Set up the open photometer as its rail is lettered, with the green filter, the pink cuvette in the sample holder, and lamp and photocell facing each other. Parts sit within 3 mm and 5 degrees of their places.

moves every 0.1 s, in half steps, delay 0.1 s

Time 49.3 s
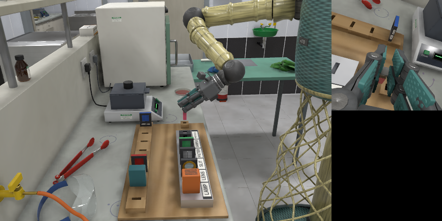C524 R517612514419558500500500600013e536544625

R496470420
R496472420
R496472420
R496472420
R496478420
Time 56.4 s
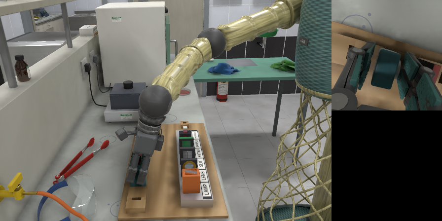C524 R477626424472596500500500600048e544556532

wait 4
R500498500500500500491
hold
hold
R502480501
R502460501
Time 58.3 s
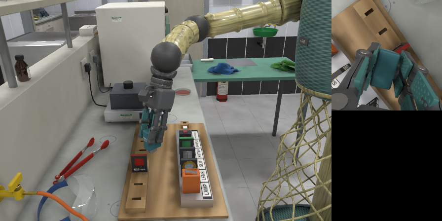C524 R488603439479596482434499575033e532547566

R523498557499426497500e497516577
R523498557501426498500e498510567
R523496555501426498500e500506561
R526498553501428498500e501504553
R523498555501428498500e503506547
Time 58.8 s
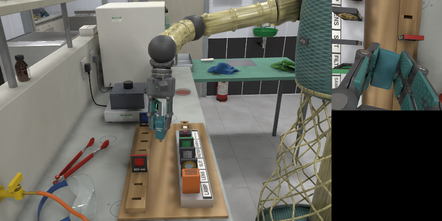C524 R495602454495596472401500515033e530549586

R523498557501426498500e503506541
R523498557501426498500e503506535
R523498555501424498500
R523498555501426498500
R523498555501428498500
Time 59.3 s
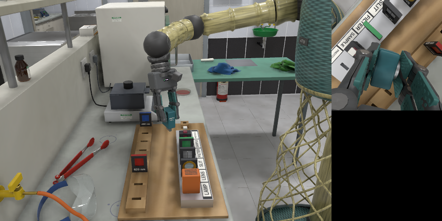C524 R501601469514596476414500449033e531550597

R525502557500426500500
R525508555500426500500e503502522
R528518552501426498500e504508518
R531530551501428498500e504510514
R534550542503440499500e506520513
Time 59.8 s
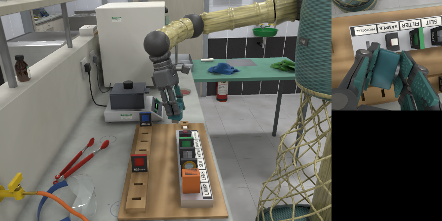C524 R508603484525596490466499406033e532550604

R536564531503454499500
R524558517501474498500
R511542504500492500500
R506522500
R503506499
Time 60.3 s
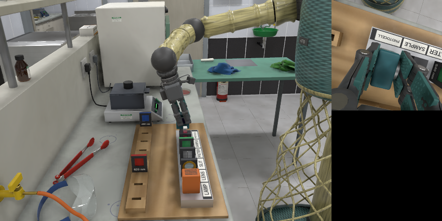C524 R515617491528596500500500400033e533555606

hold
hold
hold
R502502501
R506506502
R506510502
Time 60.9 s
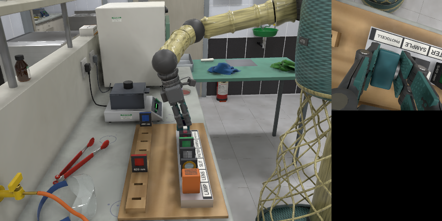C524 R515618491528596500500500400033e533556606

R502510501
R501510498
R501510498
R502510501
R502510501
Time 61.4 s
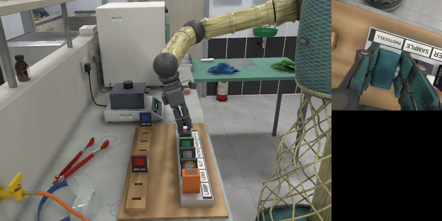C524 R516621491528596500500500400033e534557606

R500510500
R500512500500500500500
R500510500
R502506501
hold
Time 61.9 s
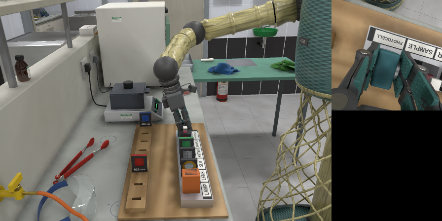C524 R516624491528596500500500400033e534558606

hold
R500500500
R500500500500500500518
hold
hold
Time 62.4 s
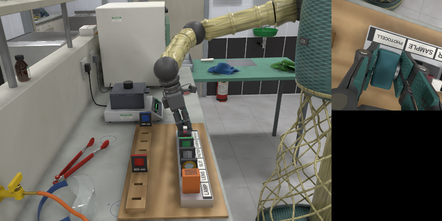C524 R516624491527596499500499400042e534559607

hold
hold
hold
R500482500
R500462500
R501438498e494472504
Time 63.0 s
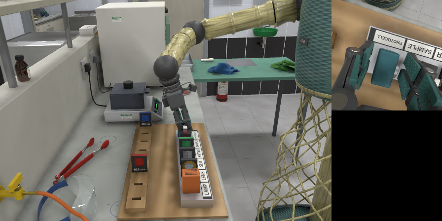C524 R516621491527596499500499400052e534558607

R503420499e493468502
R509408499e492460504
R522410499e494458506
R536420500e495466507
R547434499
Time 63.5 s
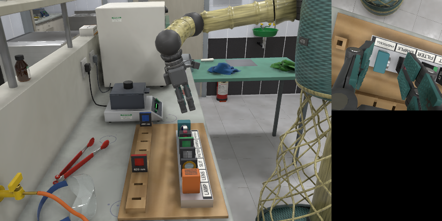C524 R519599491527596499500499400052e532548608

R542454500
R530472500
R513488498
hold
hold
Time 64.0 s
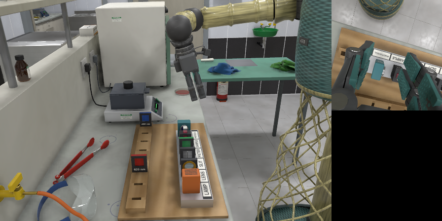C524 R527590491527596499500499400052e532543610

hold
hold
hold
hold
hold
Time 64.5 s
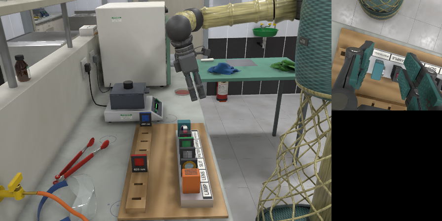C524 R527590491527596499500499400052e532543610

hold
hold
hold
hold
hold
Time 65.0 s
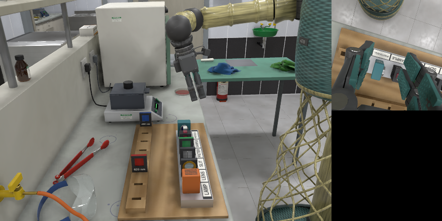C524 R527590491527596499500499400052e532543610

done
